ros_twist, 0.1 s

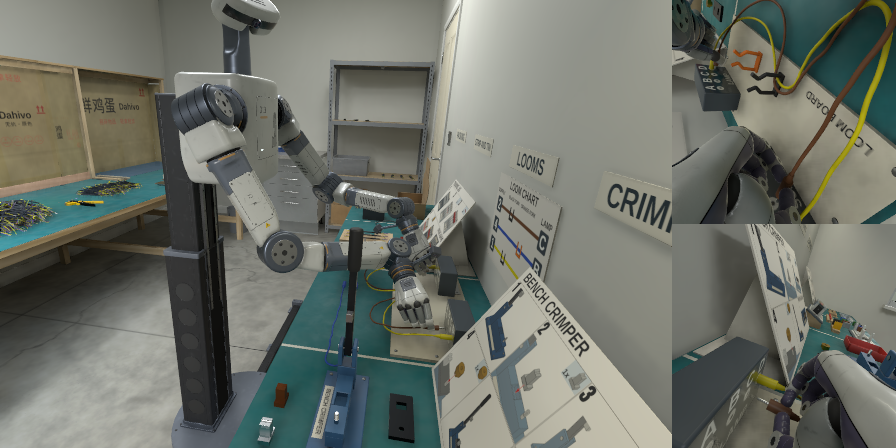R 599 -201 841, 42 -31 -85, 1 -94 34, 1, tips 18 34 106, 19 55 108, 7 45 62, -11 44 55, -22 42 50. L 609 132 845, 55 21 -81, -2 97 24, 1, tips 19 -35 107, 18 -57 108, 7 -45 62, -10 -43 56, -22 -42 51. Base. Camera 476 -953 1333, -15 94 -31, 99 17 4

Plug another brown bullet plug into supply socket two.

right_twist: {linear: {x: 0.008, y: -0.001, z: -0.001}, angular: {x: 0.00, y: 0.00, z: 0.00}}
right_gripper: {position: 0.000}
right_thumb: {thumb_x: 0.000, thumb_y: 0.000, thumb_z: 0.000}
right_index: {index_x: 0.000, index_y: 0.000, index_z: 0.000}
right_middle: {middle_x: 0.000, middle_y: 0.000, middle_z: 0.000}
right_ring: {ring_x: 0.000, ring_y: 0.000, ring_z: 0.000}
right_little: {little_x: 0.000, little_y: 0.000, little_z: 0.000}
left_twist: {linear: {x: 0.007, y: -0.003, z: -0.001}, angular: {x: -0.02, y: 0.04, z: -0.04}}
left_gripper: {position: 0.000}
left_thumb: {thumb_x: 0.000, thumb_y: 0.000, thumb_z: 0.000}
left_index: {index_x: 0.000, index_y: 0.000, index_z: 0.000}
left_middle: {middle_x: 0.000, middle_y: 0.000, middle_z: 0.000}
left_ring: {ring_x: 0.000, ring_y: 0.000, ring_z: 0.000}
left_little: {little_x: 0.000, little_y: 0.000, little_z: 0.000}
cmd_vel: {linear: {x: 0.000, y: 0.000}, angular: {z: 0.00}}
